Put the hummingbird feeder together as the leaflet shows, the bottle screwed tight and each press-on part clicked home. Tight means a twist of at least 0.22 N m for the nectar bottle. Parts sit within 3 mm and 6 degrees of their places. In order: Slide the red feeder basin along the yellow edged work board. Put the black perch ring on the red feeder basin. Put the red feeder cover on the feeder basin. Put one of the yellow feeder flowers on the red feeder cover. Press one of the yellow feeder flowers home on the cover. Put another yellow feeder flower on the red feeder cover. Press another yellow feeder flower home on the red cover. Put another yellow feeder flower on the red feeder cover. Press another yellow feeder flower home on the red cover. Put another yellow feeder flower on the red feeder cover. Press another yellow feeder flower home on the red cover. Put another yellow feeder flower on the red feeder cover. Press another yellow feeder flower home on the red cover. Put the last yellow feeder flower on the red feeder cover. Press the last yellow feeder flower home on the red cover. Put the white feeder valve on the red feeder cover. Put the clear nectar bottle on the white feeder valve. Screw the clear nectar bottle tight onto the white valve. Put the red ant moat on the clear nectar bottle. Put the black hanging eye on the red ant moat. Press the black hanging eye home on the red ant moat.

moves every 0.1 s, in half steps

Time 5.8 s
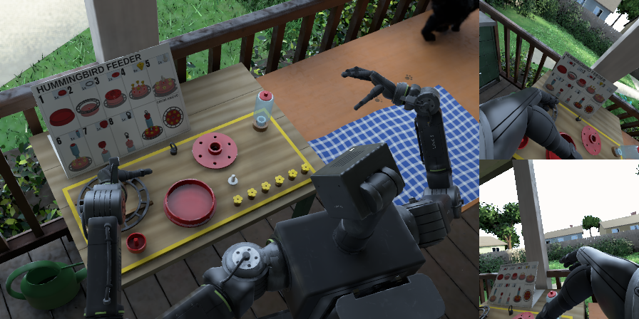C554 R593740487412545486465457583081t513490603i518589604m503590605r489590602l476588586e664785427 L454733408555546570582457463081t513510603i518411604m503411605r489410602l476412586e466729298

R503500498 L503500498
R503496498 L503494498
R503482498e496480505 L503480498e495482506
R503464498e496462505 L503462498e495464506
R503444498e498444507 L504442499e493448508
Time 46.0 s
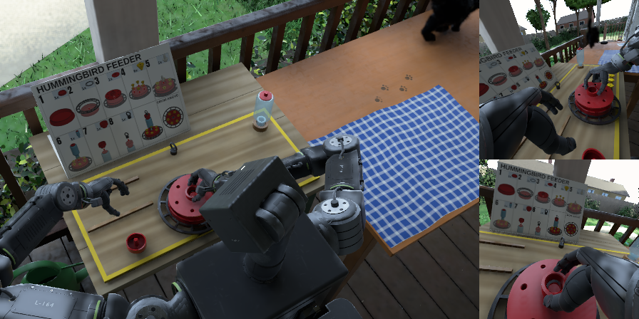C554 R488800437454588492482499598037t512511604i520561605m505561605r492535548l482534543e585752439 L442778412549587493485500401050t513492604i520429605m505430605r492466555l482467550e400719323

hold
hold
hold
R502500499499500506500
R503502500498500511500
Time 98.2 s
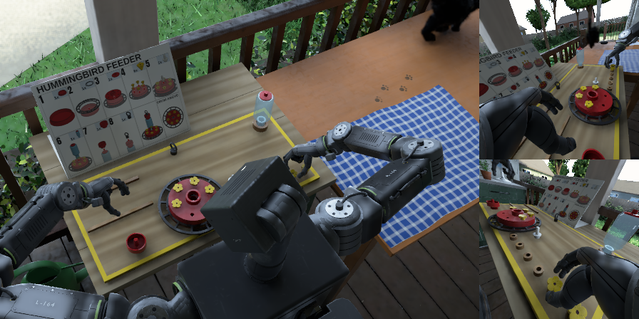C554 R564810465476589461415500553029t512518605i520560605m505560605r492534555l482533550e625728420 L442778412549587493485500401050t513492604i520429605m505430605r492466555l482467550e400719323

Rt500505500i500495500m500495500
Rt500504500i500496500m500495500
R499500498t500504500i500496500m500495500
Rt500499500i500495500m500500499
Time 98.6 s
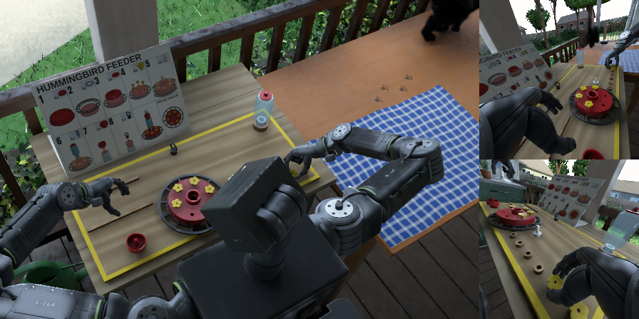C554 R564811465476589462415500553023t512521605i520556605m505556606r492534555l482533550e624728420 L442778412549587493485500401050t513492604i520429605m505430605r492466555l482467550e400719323

Rt500503499i500499500m500498499
Rt501509498i500498499m500497498r500500499l500500499
Rt501513497i499497499m500494499r500500498l501500498
Rt501510498i499497499m500496499
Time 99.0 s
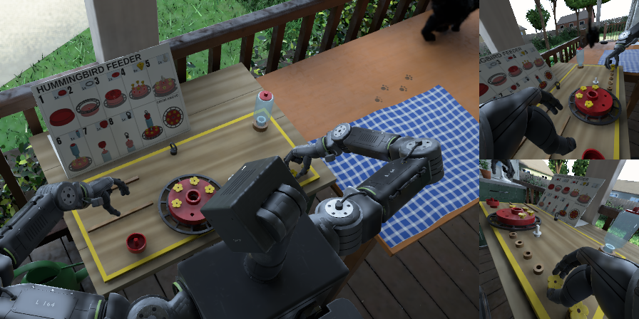C554 R564811465476589462415500553021t513522604i520556605m505556605r492534554l482533549e624729420 L442778412549587493485500401050t513492604i520429605m505430605r492466555l482467550e400719323

R500498497500498500500m500495499r500500498l501500498
Rt500508498r500500498l500500498
R499486498m500495498r500500498
R498464497
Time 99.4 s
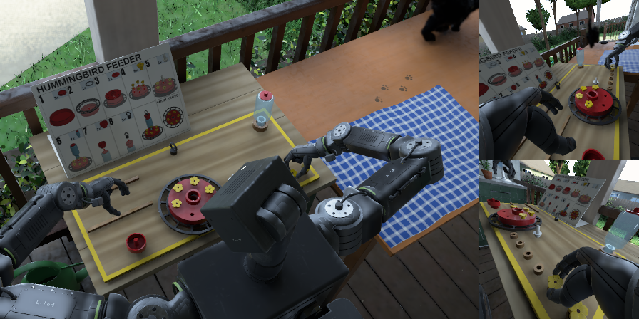C554 R564811465476589461415500552021t513522604i520556605m505556605r492534552l482533547e624728420 L442778412549587493485500401050t513492604i520429605m505430605r492466555l482467550e400719323

R483440487r500500498l501500498
R457426472
R426432457500498500500
R400450442500496500500t500510498i500496499m500494498r500500498l500501498
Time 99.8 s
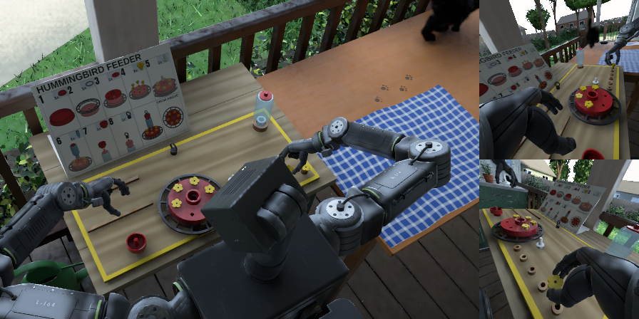C554 R557800461477589461414500552021t513522604i520556605m505556605r492534550l483533545e627726417 L442778412549587493485500401050t513492604i520429605m505430605r492466555l482467550e400719323

R382468433500494500500t500512497i500495499
R372480427m500493498r500501498e475502531
R370484424498494501500t501512497l500501499e466502542
R370484424e455500550
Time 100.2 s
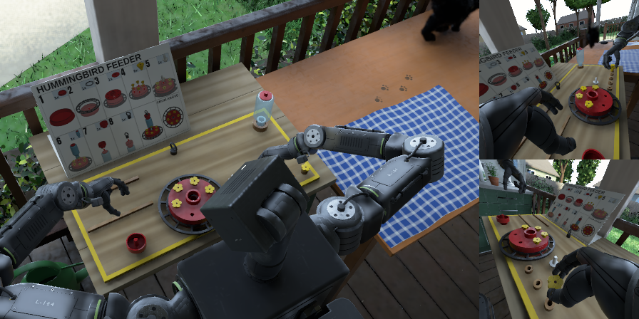C554 R538797451478589460413501549021t512522604i520555605m506556605r492535548l482534543e624726421 L442778412549587493485500401050t513492604i520429605m505430605r492466555l482467550e400718323

R370484424500494503500r499501499
R370484424
R370484424501494502500
R369484422
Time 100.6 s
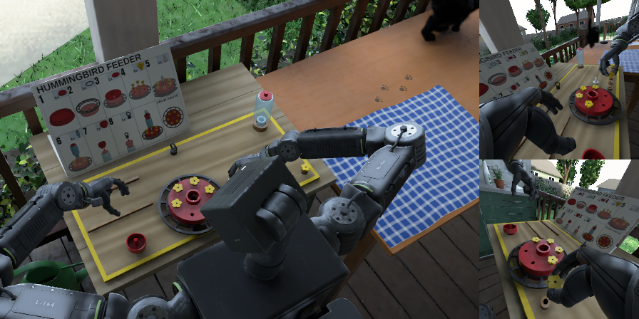C554 R518796440479589460411500547021t513522604i520555605m506556605r491535547l482535543e615726429 L442778412549587493485500401050t513492604i520429605m505430605r492466555l482467550e400719323

R369484422500496500500
R369484422498496501500
R375494428500496503500
R386510432500496503500
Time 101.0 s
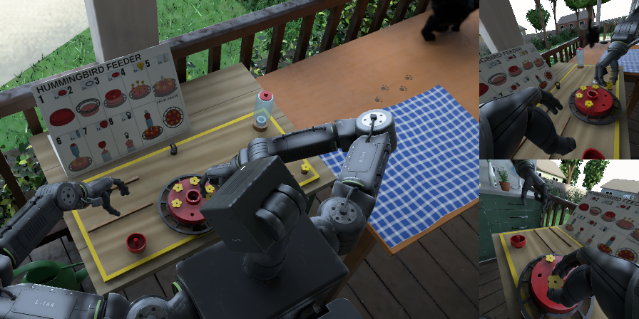C554 R498794429481589459410501544021t513522604i520555605m506556605r491535547l482535543e600728439 L442778412549587493485500401050t513492604i520429605m505430605r492466555l482467550e400719323

R411528446
R441544464e431540518
R469546481e459534508
R489534491e480522503
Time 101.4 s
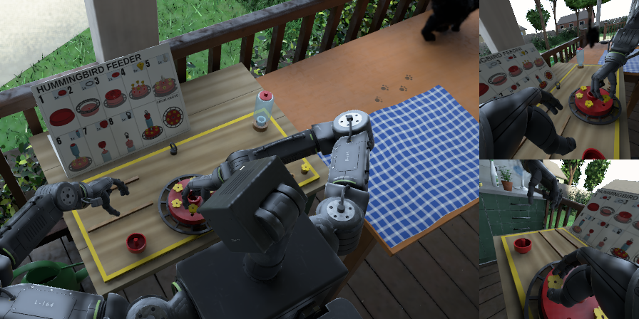C554 R488800423481589458410500543021t513522604i520555605m506556605r491535547l482535543e588734443 L442778412549587493485500401050t513492604i520429605m505430605r492466555l482467550e400719323

hold
hold
hold
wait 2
R502502499504500499500
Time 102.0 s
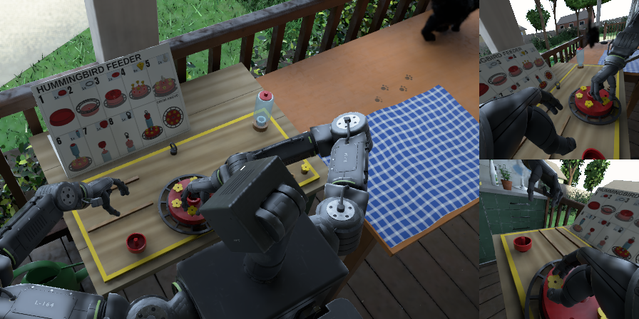C554 R488801423480589459410500543021t513522604i520555605m506556605r491535547l482535543e587736443 L442778412549587493485500401050t513492604i520429605m505430605r492466555l482467550e400719323

R500506500509500499500
R500508500
R502510499506500498500
R502512499
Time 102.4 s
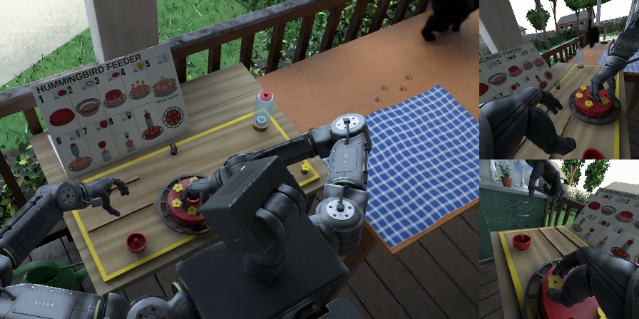C554 R488803423481590462410499543021t513522604i520555605m506556605r491535547l482535543e587737443 L442778412549587493485500401050t513492604i520429605m505430605r492466555l482467550e400719323

R502512499
R502510499t502512498m499492497r500501500l500501500
hold
hold
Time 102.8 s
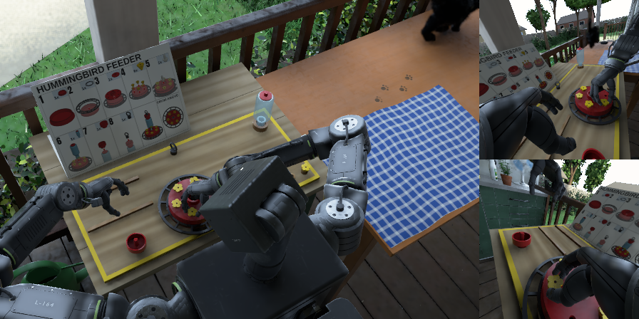C554 R488804424481591462410499543021t513522605i520555605m505555605r491536547l482535543e586738443 L442778412549587493485500401050t513492604i520429605m505430605r492466555l482467550e400719323

hold
hold
R502500499t500506498i499498499m500497498
R502502499t499500500i500499500m500500501
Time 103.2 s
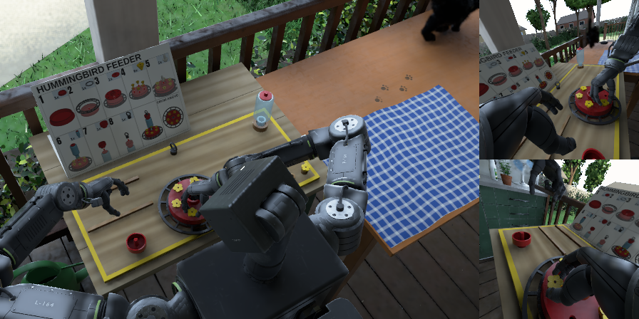C554 R488805424481591462410499543021t514522605i520556605m505555605r491536547l482535543e586738443 L442778412549587493485500401050t513492604i520429605m505430605r492466555l482467550e400719323

R502500499t500499500i500501500m500501500
R500496497t500499500i500502500m500502500
R500488497t500498500i500503500m500502500
R500478497t500497500i500503500m500503500
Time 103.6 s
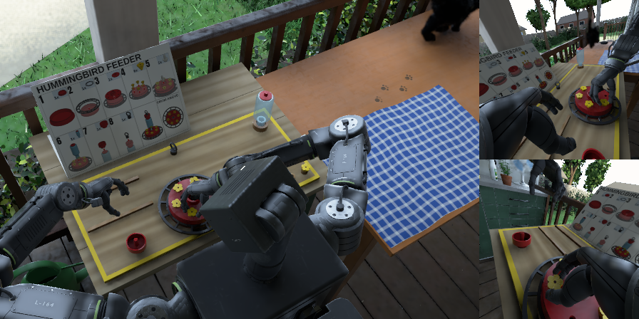C554 R488804423481591462410499543026t513519605i520558605m505558606r491536547l482535543e586738443 L442778412549587493485500401050t513492604i520429605m505430605r492466555l482467550e400719323

R502474499t500495500i500505500m500505500r500498502l500498502
R503474498t500497500r500499502l500499503
R509482491498496494500r500498505l501498504
R515488487495494489500t499500500r500500504l500499502
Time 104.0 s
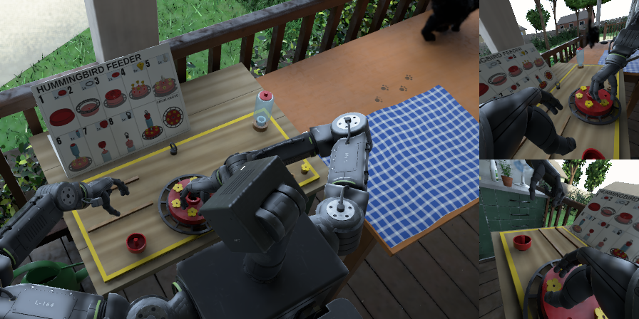C554 R488801423483591462410501543034t513516605i520562605m505562605r491534551l482534546e587736443 L442778412549587493485500401050t513492604i520429605m505430605r492466555l482467550e400719323

R520492480492492486500l500500501
R522494479492492486500r500500502l500500501
R519502481493494488500r500500502
R512510486496496491500
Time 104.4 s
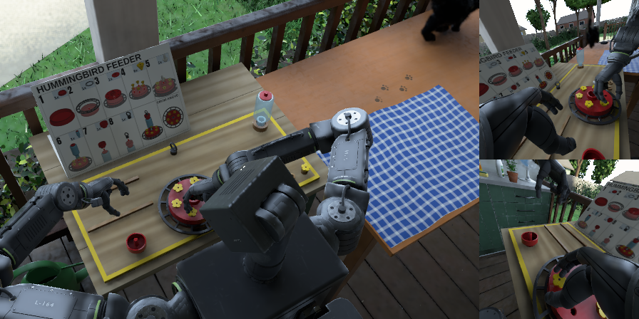C554 R491800420490590458408509539034t513516605i520563605m505562605r491534554l482533548e586732444 L442778412549587493485500401050t513492604i520429605m505430605r492466555l482467550e400719323

R507518490t500500499r500500502l501500501
R502524493l500500501
R502528493l500500501
R502532493l500500501
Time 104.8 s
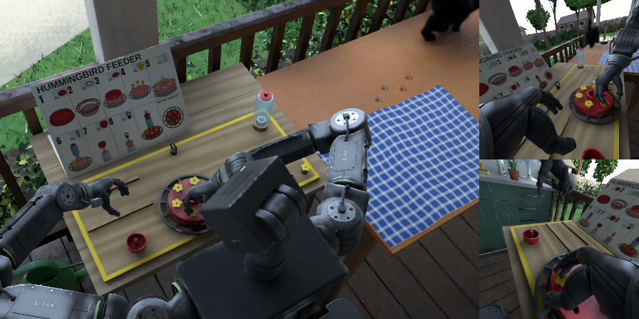C554 R491802420491590458408509538033t513516604i520563605m506560602r491534555l482533549e585733444 L442778412549587493485500401050t513492604i520429605m505430605r492466555l482467550e400719323

R504530492m500502503
R507524492m500503504
R509506496m499505506r500499500l501500501e494494502
R509486499m499506507
